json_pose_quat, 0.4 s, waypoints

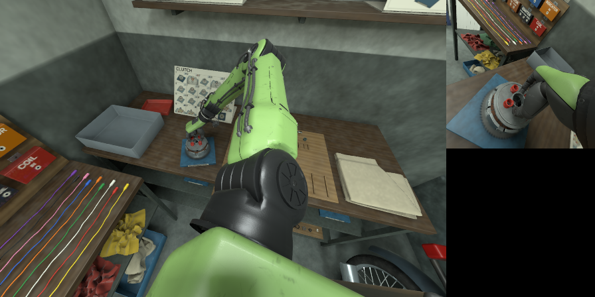R 418 -480 105, 0 0 -100, 84 54 1, 20, tips 15 22 124, 15 71 125, 7 45 63, -10 42 56. Base. Head -66 52. Camera 81 -69 690, 25 -56 -79, -91 -41 0
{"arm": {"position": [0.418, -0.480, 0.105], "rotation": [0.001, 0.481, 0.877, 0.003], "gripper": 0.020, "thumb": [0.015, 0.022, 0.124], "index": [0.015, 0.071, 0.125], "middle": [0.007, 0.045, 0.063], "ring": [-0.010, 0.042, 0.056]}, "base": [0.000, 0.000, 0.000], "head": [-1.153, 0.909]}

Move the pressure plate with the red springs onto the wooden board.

{"arm": {"position": [0.418, -0.479, 0.113], "gripper": 0.005, "thumb": [0.016, 0.036, 0.121], "index": [0.017, 0.058, 0.122]}}
